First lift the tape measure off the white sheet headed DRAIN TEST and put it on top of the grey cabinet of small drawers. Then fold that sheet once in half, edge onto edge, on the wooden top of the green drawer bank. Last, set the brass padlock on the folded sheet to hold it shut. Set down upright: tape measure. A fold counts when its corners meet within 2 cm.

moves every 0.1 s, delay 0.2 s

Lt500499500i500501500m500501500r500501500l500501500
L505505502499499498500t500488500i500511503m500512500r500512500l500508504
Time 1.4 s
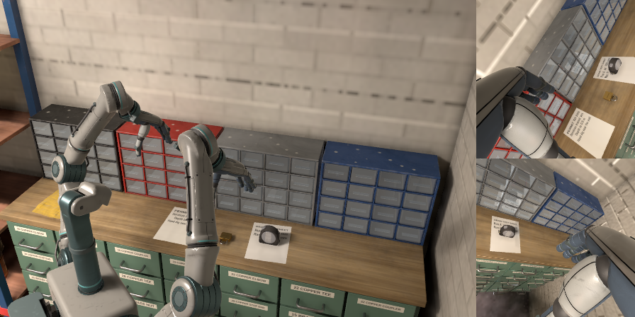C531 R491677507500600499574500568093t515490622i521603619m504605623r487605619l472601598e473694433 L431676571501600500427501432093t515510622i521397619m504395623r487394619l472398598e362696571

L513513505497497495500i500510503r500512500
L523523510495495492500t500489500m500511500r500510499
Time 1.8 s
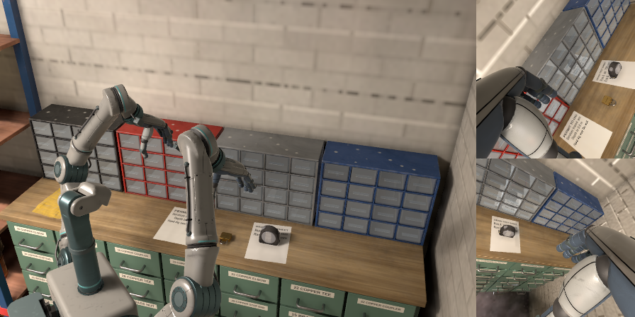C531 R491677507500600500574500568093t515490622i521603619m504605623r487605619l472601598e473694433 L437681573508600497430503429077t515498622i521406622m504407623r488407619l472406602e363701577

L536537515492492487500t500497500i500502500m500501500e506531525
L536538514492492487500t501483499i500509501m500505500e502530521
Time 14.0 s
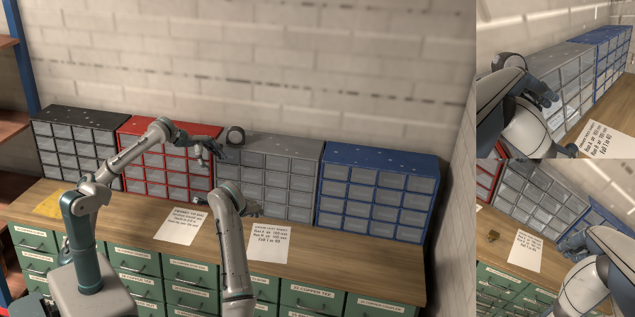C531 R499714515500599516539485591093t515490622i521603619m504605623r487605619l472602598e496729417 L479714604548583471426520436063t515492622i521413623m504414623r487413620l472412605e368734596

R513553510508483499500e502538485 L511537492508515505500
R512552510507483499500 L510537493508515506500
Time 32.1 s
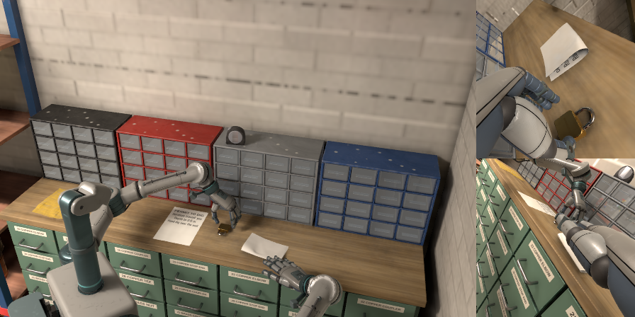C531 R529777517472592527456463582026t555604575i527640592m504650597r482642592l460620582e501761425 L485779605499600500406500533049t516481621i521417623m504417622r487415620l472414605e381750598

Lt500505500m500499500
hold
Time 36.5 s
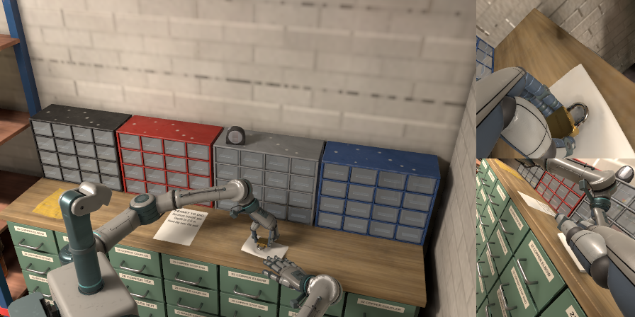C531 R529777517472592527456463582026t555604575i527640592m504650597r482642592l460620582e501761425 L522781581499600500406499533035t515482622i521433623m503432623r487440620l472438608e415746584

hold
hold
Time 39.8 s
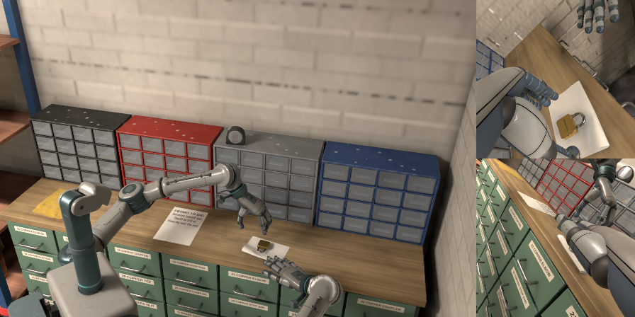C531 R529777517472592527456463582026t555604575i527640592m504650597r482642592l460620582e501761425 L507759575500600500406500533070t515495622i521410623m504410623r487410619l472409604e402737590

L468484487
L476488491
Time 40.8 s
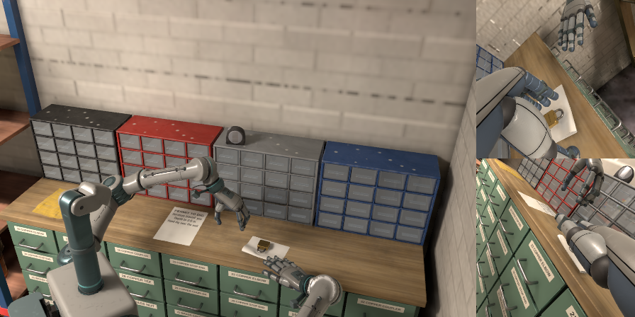C531 R529777517472592527456463582026t555604575i527640592m504650597r482642592l460620582e501761425 L491751570499600500406499533070t515495622i521410623m504410623r487410619l472409604e389733594

hold
hold
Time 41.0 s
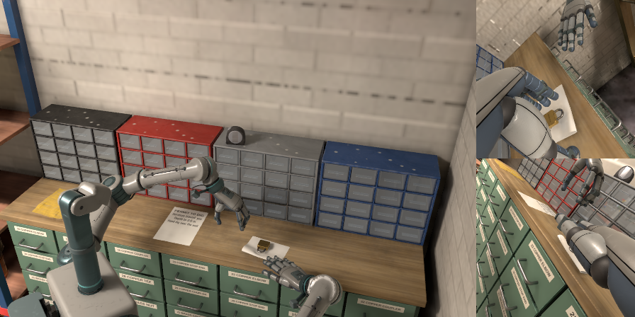C531 R529777517472592527456463582026t555604575i527640592m504650597r482642592l460620582e501761425 L491751570499600500406499533070t515495622i521410623m504410623r487410619l472409604e389733594

hold
hold
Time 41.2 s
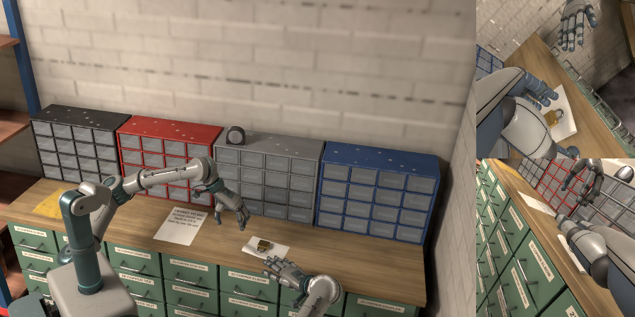C531 R529777517472592527456463582026t555604575i527640592m504650597r482642592l460620582e501761425 L491751570499600500406499533070t515495622i521410623m504410623r487410619l472409604e389733594

hold
hold
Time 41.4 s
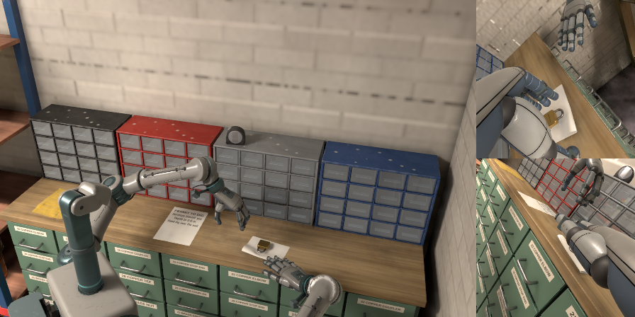C531 R529777517472592527456463582026t555604575i527640592m504650597r482642592l460620582e501761425 L491751570499600500406499533070t515495622i521410623m504410623r487410619l472409604e389733594

done
